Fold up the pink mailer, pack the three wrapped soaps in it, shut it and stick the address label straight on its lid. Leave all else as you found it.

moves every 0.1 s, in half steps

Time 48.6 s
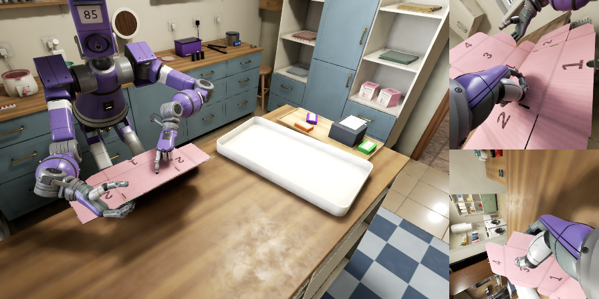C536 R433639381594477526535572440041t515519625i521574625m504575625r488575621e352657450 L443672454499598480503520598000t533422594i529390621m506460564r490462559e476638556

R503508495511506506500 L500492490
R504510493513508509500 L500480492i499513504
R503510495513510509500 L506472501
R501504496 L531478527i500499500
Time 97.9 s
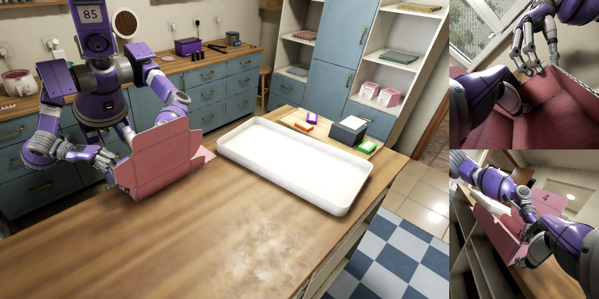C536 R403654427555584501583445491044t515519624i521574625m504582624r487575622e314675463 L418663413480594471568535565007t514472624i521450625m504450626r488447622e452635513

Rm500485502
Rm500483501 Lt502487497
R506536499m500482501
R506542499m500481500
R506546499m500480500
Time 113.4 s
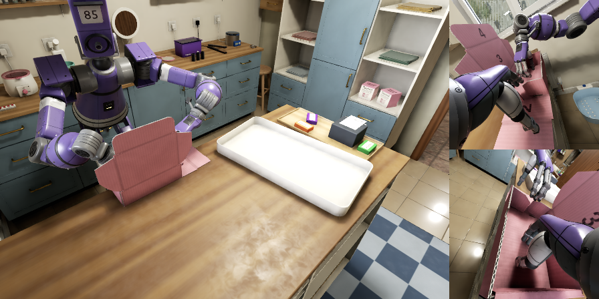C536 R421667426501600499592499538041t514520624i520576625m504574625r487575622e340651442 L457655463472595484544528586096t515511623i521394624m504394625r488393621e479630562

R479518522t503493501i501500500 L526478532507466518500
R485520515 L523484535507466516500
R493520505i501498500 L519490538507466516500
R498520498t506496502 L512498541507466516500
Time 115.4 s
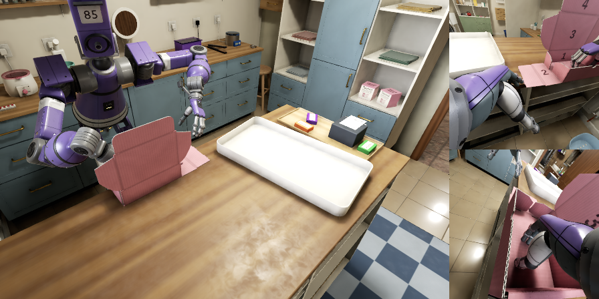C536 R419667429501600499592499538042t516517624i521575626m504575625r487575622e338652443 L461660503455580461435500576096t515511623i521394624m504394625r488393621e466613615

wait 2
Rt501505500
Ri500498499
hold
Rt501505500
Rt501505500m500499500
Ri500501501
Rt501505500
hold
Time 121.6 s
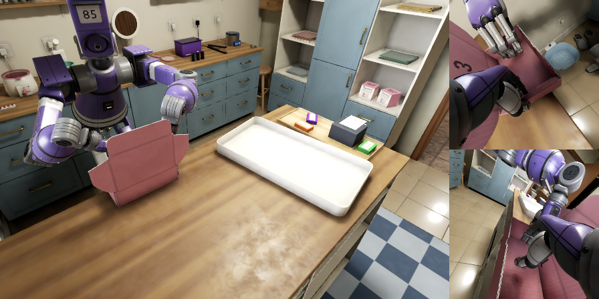C536 R417648435521597515586474543041t515518625i521575625m504575625r487575622e336651442 L450658443525595519573469561016t515466622i520435623m504433623r487434622e462612519

R529480549519488475500 L520534514
R540490555519488475500 L518536514507500495500
R547498559519490475500
R559506563514494482500
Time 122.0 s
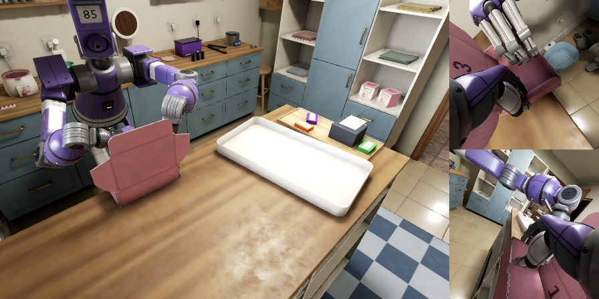C536 R426646448536588530576453545041t515518625i521575625m504575625r487575622e340658447 L451658444525595519573468561016t515466622i520436623m504434623r487434622e462612519

R560512559508496489500 L516536511
R540510537
hold
R504502499502500500500
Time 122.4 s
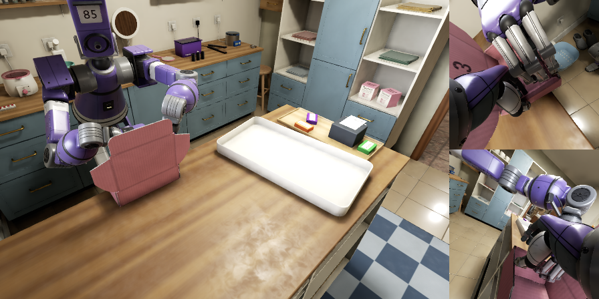C536 R432647455539586533574450545041t515518625i521575625m504575625r487575622e345661451 L451658444525595519573468561016t515466622i520436623m504434623r487434622e462612519

hold
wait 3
R505504497
R507506495
hold
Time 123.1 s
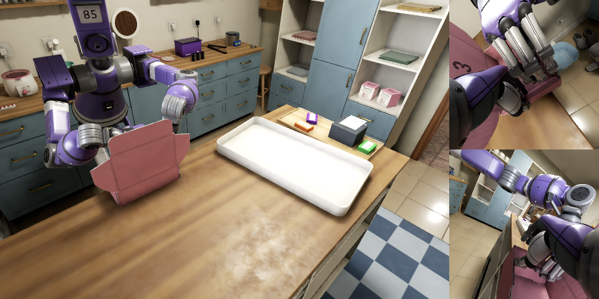C536 R433648454538586533574450545041t515518625i521575625m504575625r487575622e345661451 L451658444525595519573468561016t515466622i520436623m504434623r487434622e462612519

hold
hold
R506504499 L509522506t504473488i500516495m501507499
R508506502 L502512498t502487496i501507499m501501501r500496500
R510508502 L503514496507504497500t500506501i501495501m500495502r500492500
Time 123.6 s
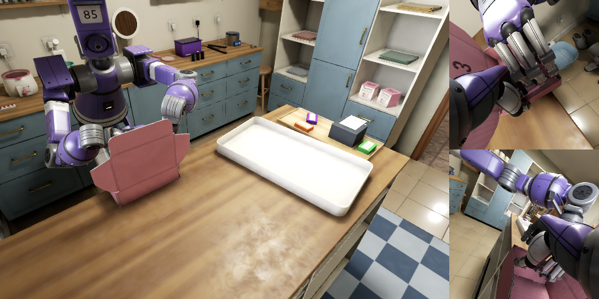C536 R434648454538586533574450545041t515518625i521575625m504575625r487575622e345661451 L451658444526594520572467561017t516467622i520436624m504434623r487434622e461611518

R508506502 L502520498504508499500t499514502i501490502m500492502r500491500
R504504501 L504528499t498515502i500489502m500492502
L504524499t499514501i500491501
L502514500500500498500t500505500
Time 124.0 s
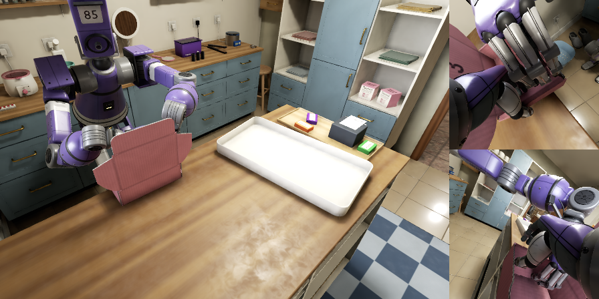C536 R435649455538586533574450544041t515518625i521575625m504575625r487575622e346662451 L452662443527594521574466557041t515481624i521425625m504425625r487425622e460613517

Lt501500500i500499500
Lt500498500i500502500
Lt501492499i500504499m500502499r500505500
Lt500491499m500503499
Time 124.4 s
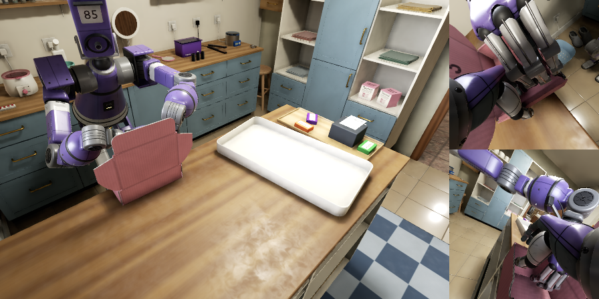C536 R435649455538586533574450544041t515518625i521575625m504575625r487575622e346662451 L452662443528594521574465557041t515481624i521425625m504425626r487426622e460614517

Li500503500
Lt500494499i500503500m500504499
Lt500494499i500504500m500505499r500501500
Lt501492499i500505499m500505499r500502500
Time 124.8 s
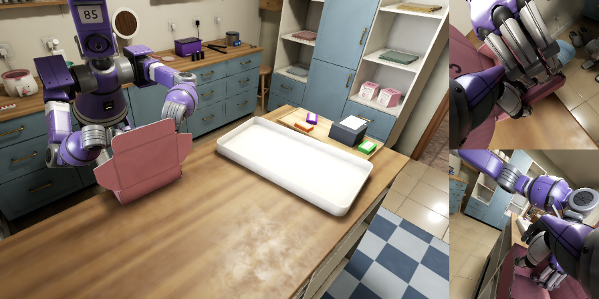C536 R435649455538586533574450544041t515518625i521575625m504575625r487575622e346662451 L452662443527594521574465557034t515476623i521428625m504427625r487430622e460614517

Lt501491499i500505499m500505499
Lt501490498i500505499m500505499r500502500
Lt500490498i500505499m500505499r500502500
Lt500490498i499506499m500506499r500502500
Lt500488498i499507499
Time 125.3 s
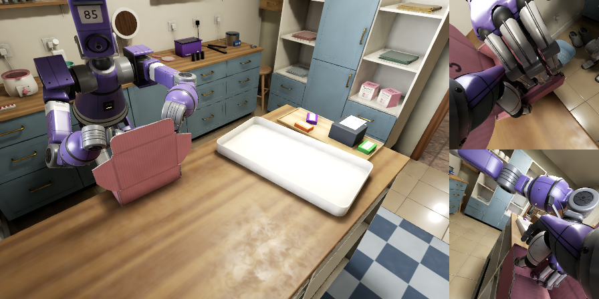C536 R435649455538586533574450544041t515518625i521575625m504575625r487575622e346662451 L452662443527594521574465557027t515472623i521431624m504430625r487433622e460614517

Lt501487497m500506499r500501500
Lt501485496i500508498m500507498r500502500
R498500500 Lt501483495i500509498m500509498
R496500501 Lt501482495
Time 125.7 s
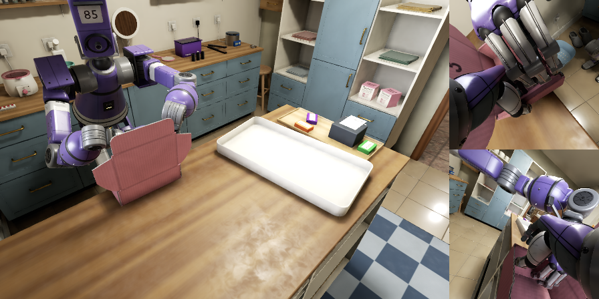C536 R434649455538586533574450545041t515518625i521575625m504575625r487575622e346662451 L452662443527594521574466557025t515472623i521433624m504431625r487434622e460614517

Lt501481495i500510498r501504499
R500500500 Lt501480494m500509497r501504499
Lt502479493i500511497m500510497r501504499
Lt502478493i500512497m501510497r500504499
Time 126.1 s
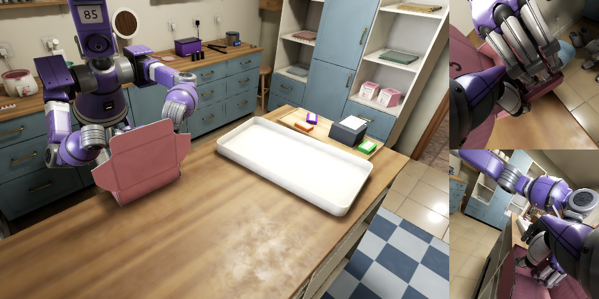C536 R434649455538586533574450545041t515519625i521575625m504575625r487575622e345662451 L452662443527594521574466557020t515469623i521435625m504433625r488437622e460614517

Lt502478493i499513496m501510497
L500502500t502478493i499513496m501510497r500504499
Lt502478492i499513496m500509497r500504499
Lt502478491i500514495m500509497r500504499
